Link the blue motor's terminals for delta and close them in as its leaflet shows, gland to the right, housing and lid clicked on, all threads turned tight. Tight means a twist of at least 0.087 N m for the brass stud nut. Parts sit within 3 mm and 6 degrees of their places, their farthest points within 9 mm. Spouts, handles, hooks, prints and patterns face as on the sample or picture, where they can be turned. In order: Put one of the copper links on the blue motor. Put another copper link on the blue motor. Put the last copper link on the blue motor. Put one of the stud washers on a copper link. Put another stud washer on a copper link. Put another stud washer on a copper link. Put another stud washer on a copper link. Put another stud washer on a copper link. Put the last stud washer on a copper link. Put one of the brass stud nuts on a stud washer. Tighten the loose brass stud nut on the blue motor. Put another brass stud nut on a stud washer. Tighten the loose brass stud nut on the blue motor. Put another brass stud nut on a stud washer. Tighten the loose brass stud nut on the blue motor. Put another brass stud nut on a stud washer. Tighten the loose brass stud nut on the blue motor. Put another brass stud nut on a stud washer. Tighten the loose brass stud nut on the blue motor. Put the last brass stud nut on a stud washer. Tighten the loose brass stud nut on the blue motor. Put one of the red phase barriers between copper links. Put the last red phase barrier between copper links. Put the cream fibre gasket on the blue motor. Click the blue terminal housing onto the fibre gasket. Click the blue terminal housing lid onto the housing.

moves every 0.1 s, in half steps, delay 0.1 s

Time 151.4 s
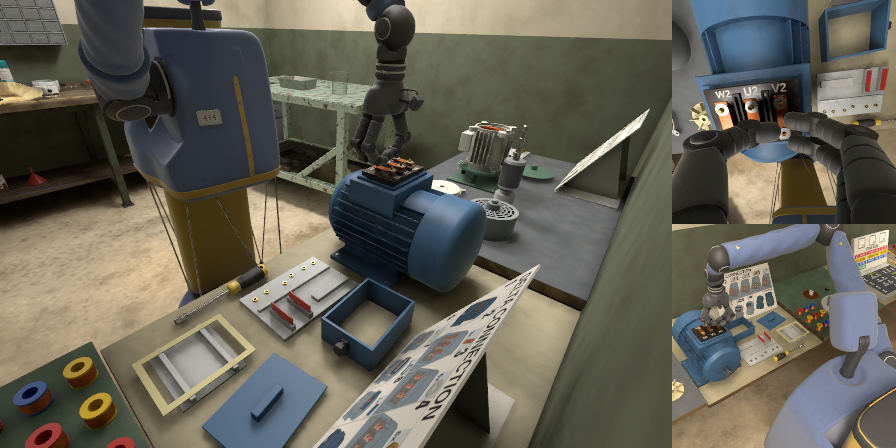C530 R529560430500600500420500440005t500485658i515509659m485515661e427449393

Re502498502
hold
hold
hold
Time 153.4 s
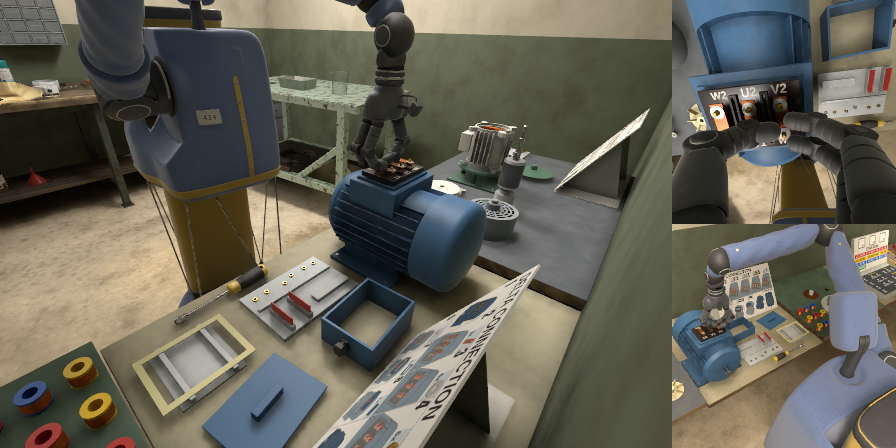C530 R529563430500600500420500440005t500485659i515509659m485515660e428450393

Rt500499500i500501500m500501500
Rt500497500i500503500m500503500
Rt500496500i500504500m500504500
Rt500495500i500505500m500505500
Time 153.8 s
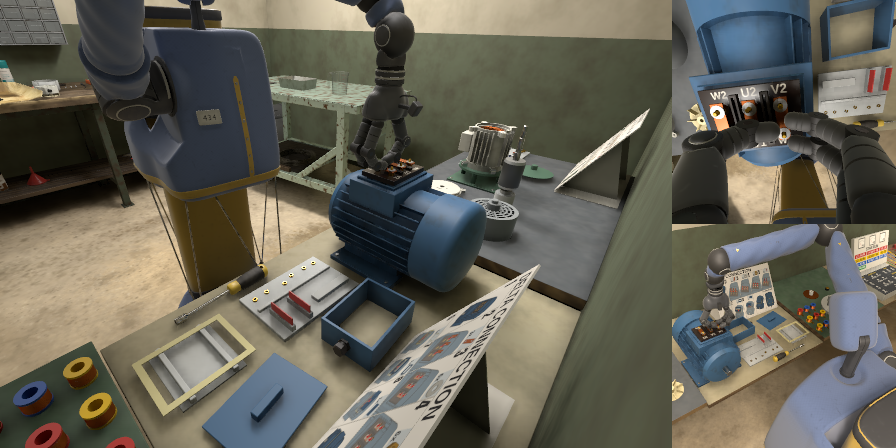C530 R529563430500600500420500440008t500483659i515510659m485517660e428450393

Rt500496500
Rt500498500i500506501m500501500
Rm500499500
Ri500504501
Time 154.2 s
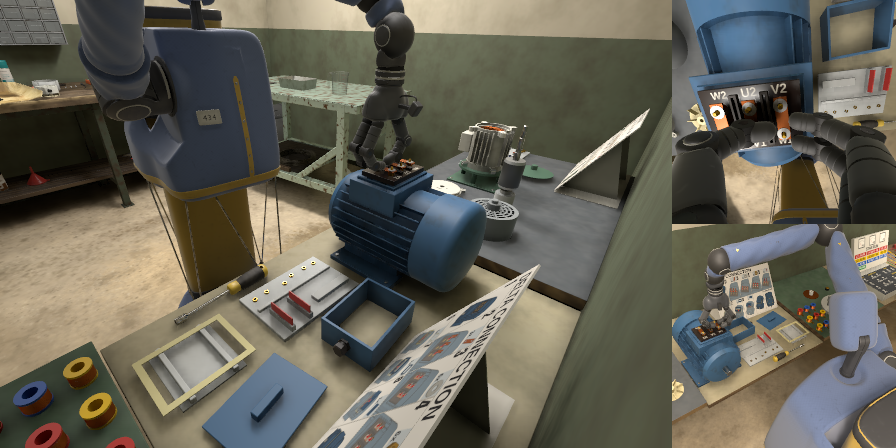C530 R529563430500600500420500440017t500479659i515517660m485520660e428450393

hold
hold
R500490502i500501500
R500480502
R496466502
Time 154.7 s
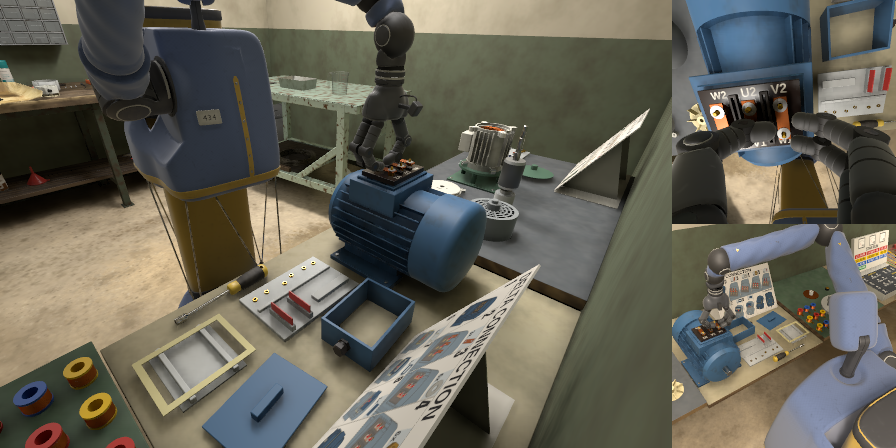C530 R529561430500600500420500440017t500479659i515519660m485519660e427449393

R488458498t500501500
R468460488
R444472477500502500500
R424500467
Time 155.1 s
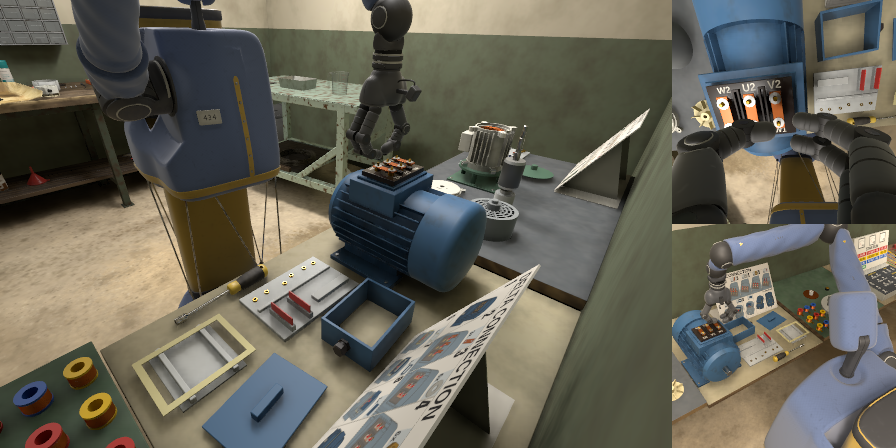C530 R525555429500600500420500440017t500479659i515519660m485519660e423446393

R413524463500504502500
R415548465500504502500e437524447
R426562469500504502500e445530449
R432574475e457540451
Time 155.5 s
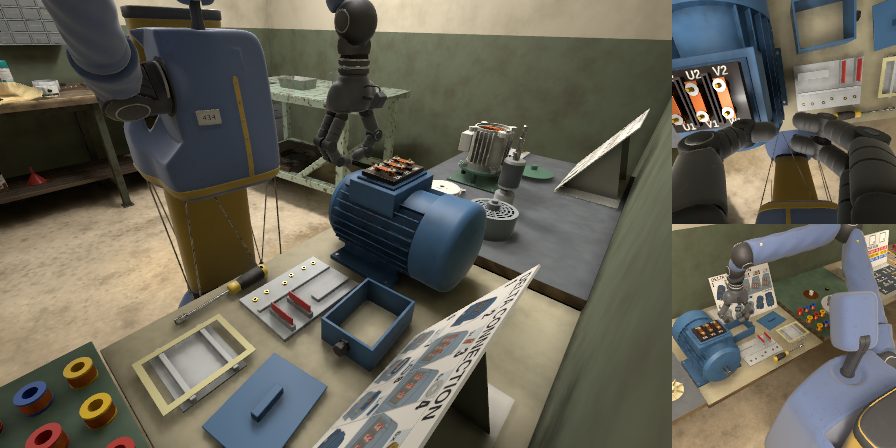C530 R508559421501600500419500442017t500480659i515519660m485519660e407448382

R438580477500504502500e465546451
R446588479e473552452
R452592483500504500500e483556456
R460596487e491558460
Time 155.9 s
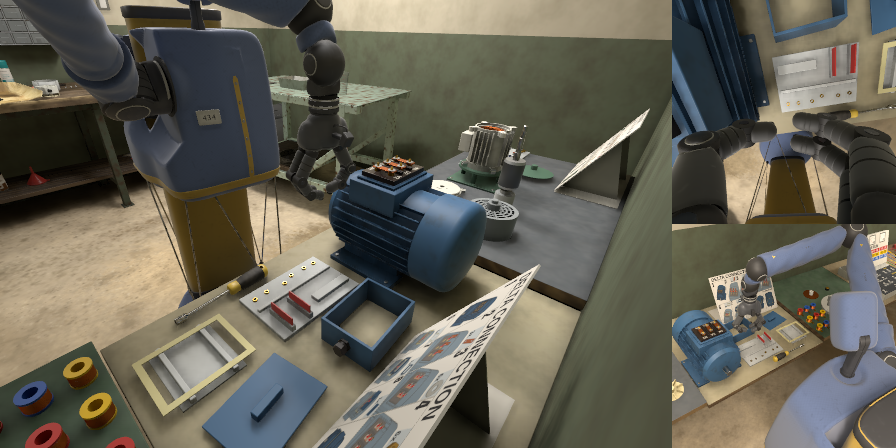C530 R494577415500600500417500444017t500480659i515519660m485519660e400457372

R468598490500504500500e501560464
R476602490
R482600494498502500500
R486592498498502500500
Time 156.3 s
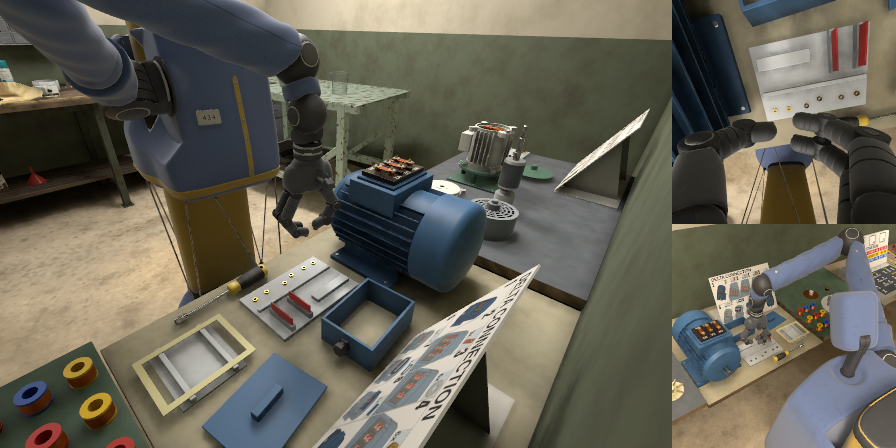C530 R487598412500600501416500446017t500480659i515519660m485519660e399469365

R492576500e518552482
R496560500500502500500e516540488
R498546502
R498530502
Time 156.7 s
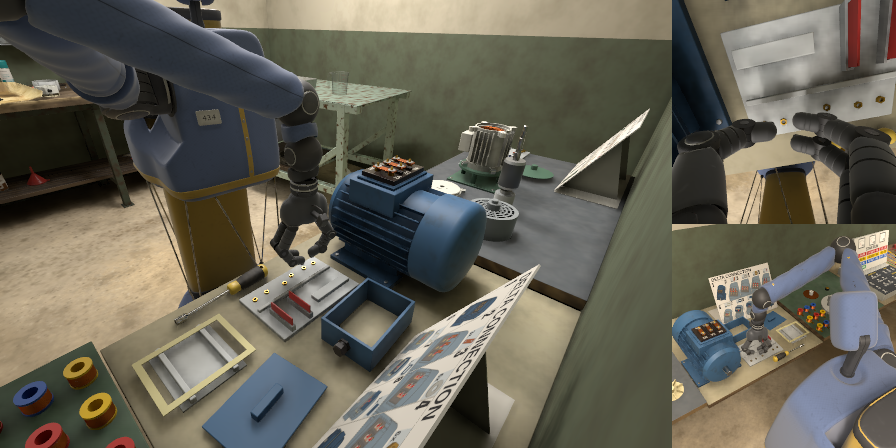C530 R485616411499600500415500447017t500480659i515519660m485519660e404480361

R498518502
R500506502
hold
hold
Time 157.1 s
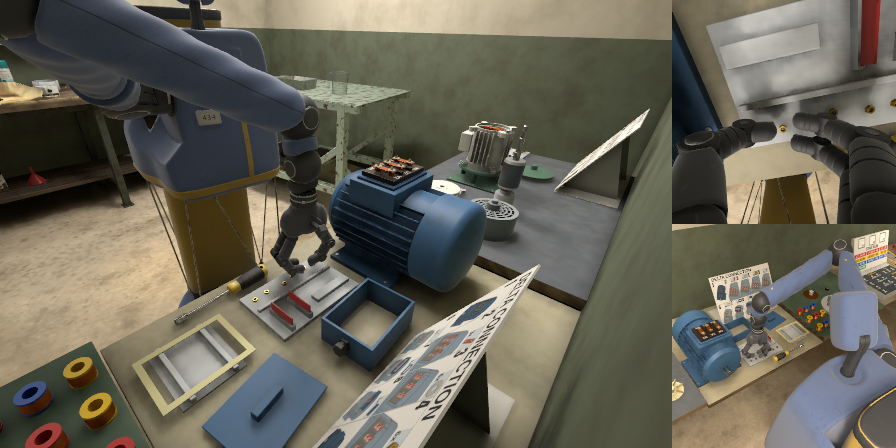C530 R485621411500600500415500448017t500480659i515519660m485519660e405484360

R500506502
R500512502
R500514504
R500508504
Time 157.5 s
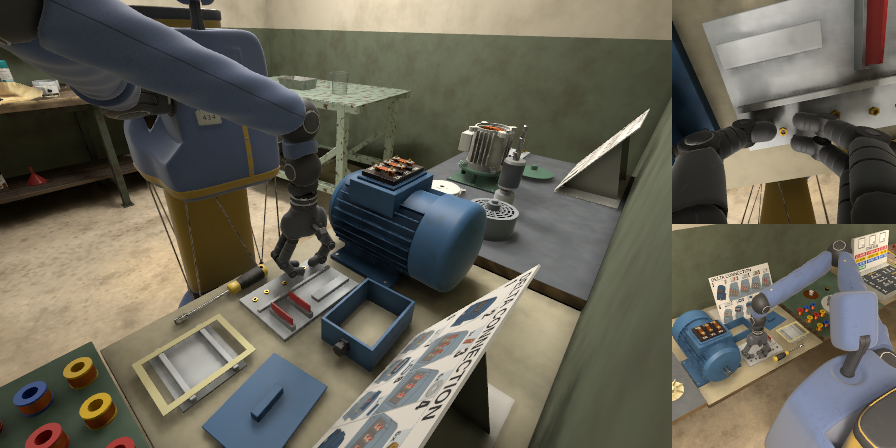C530 R485624411500600500415500448017t500480659i515519660m485519660e406486359

R500504502
R500502502
hold
hold
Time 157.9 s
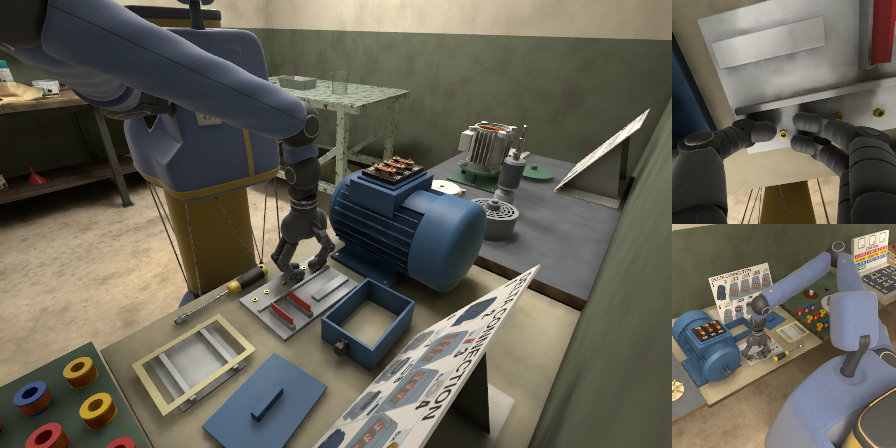C530 R485625411500600500415500448016t500480659i515519660m485519660e406486359

Rt500504500i500496500m500496500
Ri500495500m500495500
Rt500504500m500495500
Rt500504500i500495500m500495500
Ri500495500m500495500
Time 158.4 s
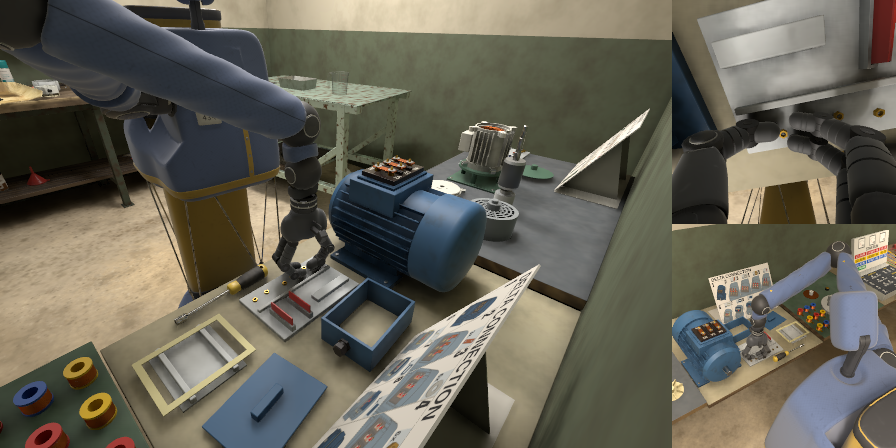C530 R485625411500600500415500448008t500484658i515514660m485514660e406486359

Rt500503500i500495500m500495500
R502500502t500504500i500495500m500495500
Rt500499500i500501500m500499500
R500500502t500501498i500500499m500498498
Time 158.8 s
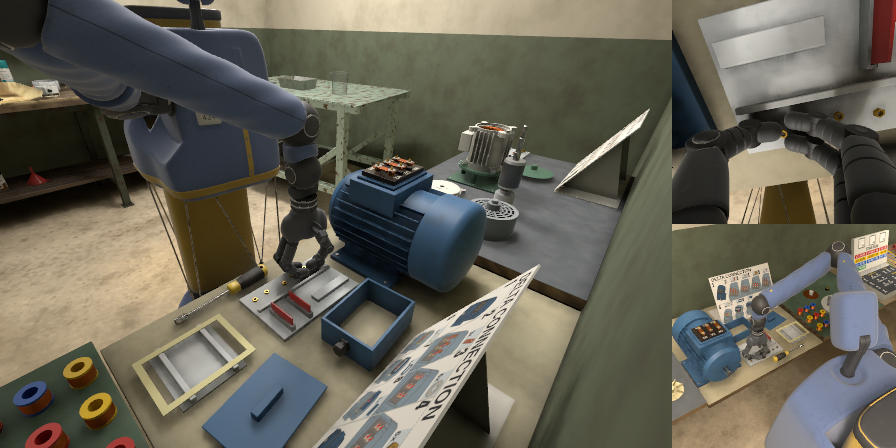C530 R485625411500600500415500448001t500486659i515509660m485512661e406486359

R500500502t500502498i500500499m500497498
Ri500498499m500497498
hold
hold
R500490502
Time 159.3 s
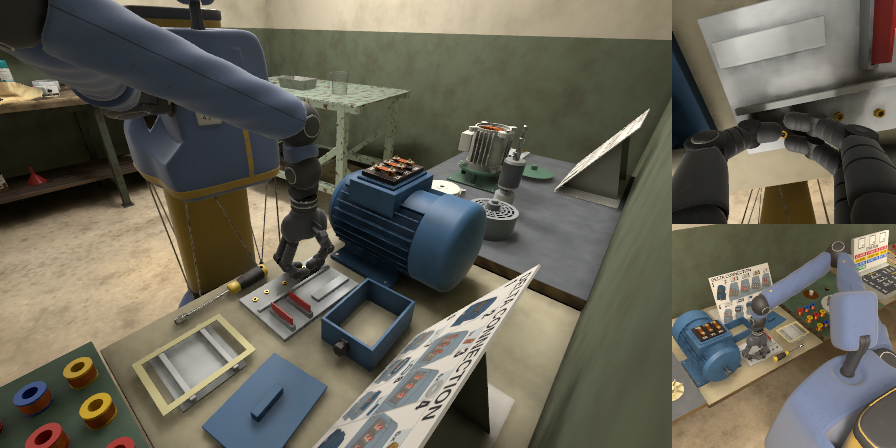C530 R485625411500600500415500448001t500486658i515508659m485511660e406487359

R500482502
R500468502
R502454504
R504438504500490500500
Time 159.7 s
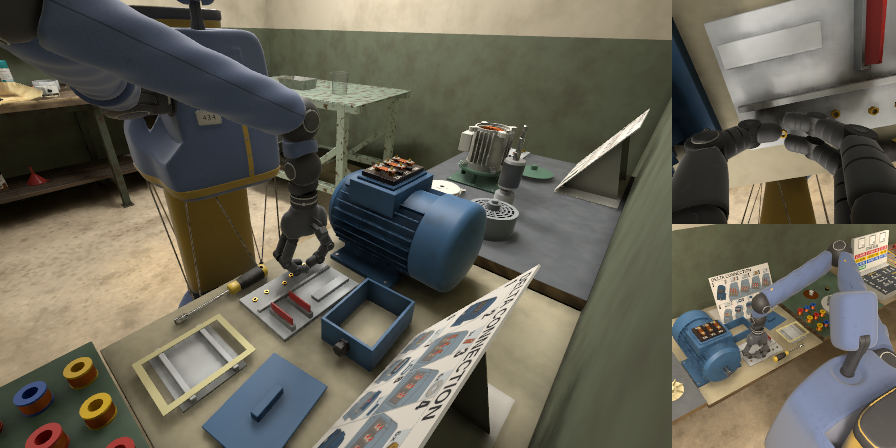C530 R485621411500600500415500448001t500486658i515508659m485511660e405484360

R508426504500480500500e482452514
R514412508500468500500e484440522
R520402512500458500500e488434530
R528400516500454500500e495436534
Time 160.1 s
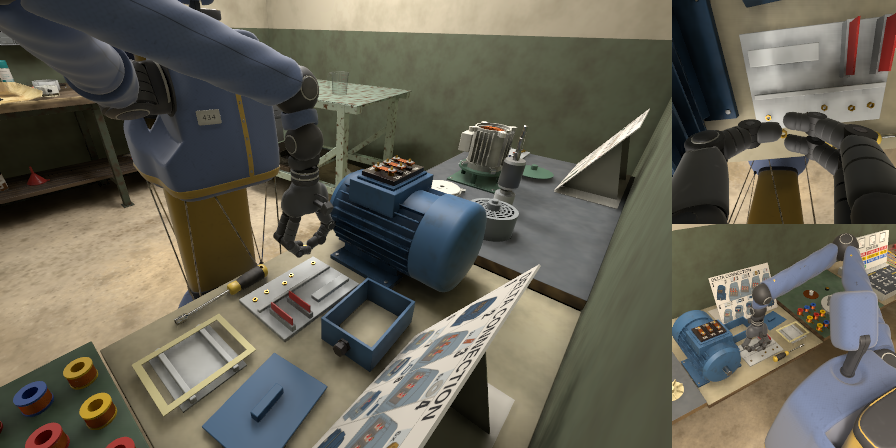C530 R487606412500600500423500436001t500486658i515508659m485511660e402474363

R536400517500454500500e503438536
R542404521500454500500e513442540
R548410523500454500500e519446544
R554416527500454500500
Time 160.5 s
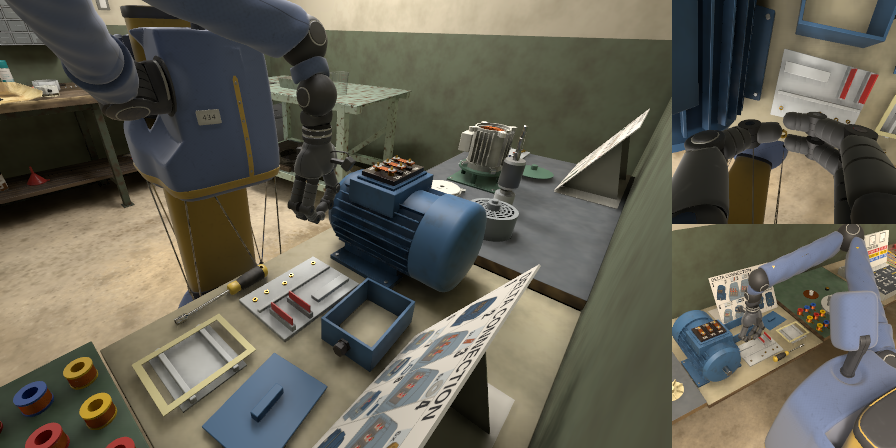C530 R494585415501600500449500414001t500486658i515508659m485511660e402459371

R560420531500454500500
R566424533500454500500
R573430535500454500500
R577436537500454500500
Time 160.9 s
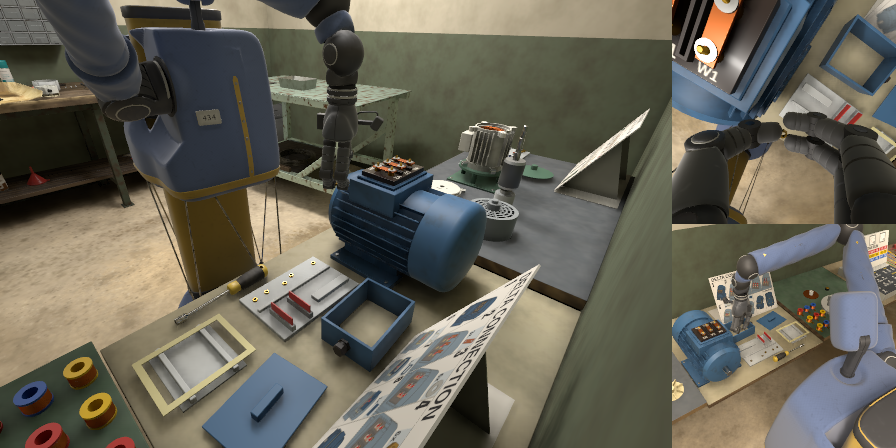C530 R507568421500600500481500402001t500486658i515508659m485511660e409449382

R579442539500452500500e557464567
R583450541500454500500e561468571
R587458543500454498500
R591468545500454498500
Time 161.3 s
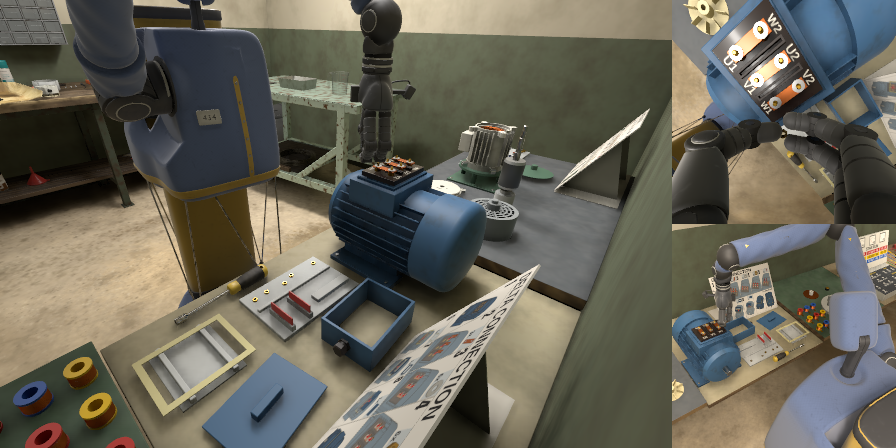C530 R524556429500600500516500401001t500486658i515508659m485511660e421441397

R589480543500456500500
R581496539500464498500
R566510533500474498500
R542524521500486498500
